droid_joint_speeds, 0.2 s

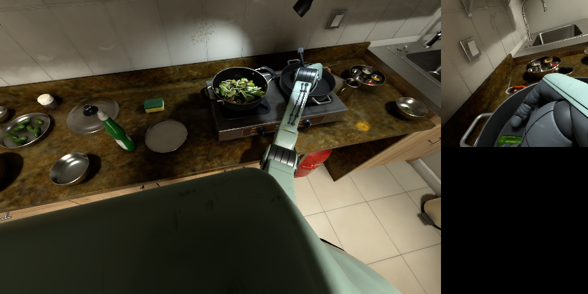R joints -52 49 61 -9 -49 75, 615 721 1003, 3 81 -59, 100 -3 0, 17, tips 19 31 149, 20 81 150, 8 51 88, -14 48 79. Torso joints 560. Base. Head 76 58. Camera 47 67 1526, 13 51 -85, 97 -24 0

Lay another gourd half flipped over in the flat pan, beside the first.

[0.00, 0.10, 0.18, 0.04, -0.27, -0.06, 0.85, 0.000, 0.000, 0.000, 0.000, 0.000, 0.000, 0.000, 0.000, 0.000, 0.000, 0.000, 0.000, 0.000, 0.000, 0.000, 0.00, 0.00, 0.00]
